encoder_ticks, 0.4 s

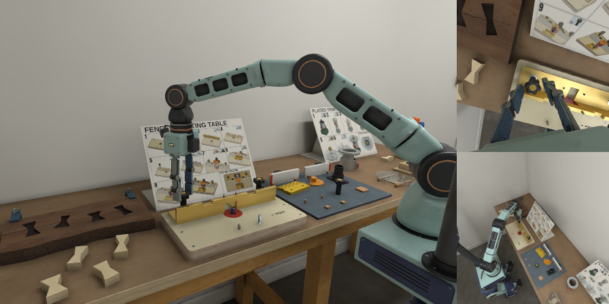R joints -40 51 4 56 -3 74 -168, 504 436 105, -1 0 -100, 53 -85 -1, 48. Torso joints 286. Base. Camera -291 760 474, 82 -50 -28, -51 -86 2
1587,2626,2094,2684,2016,2888,133,48,286,0,0,2048

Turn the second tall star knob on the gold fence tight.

1587,2626,2095,2684,2016,2888,132,2,286,0,0,2048
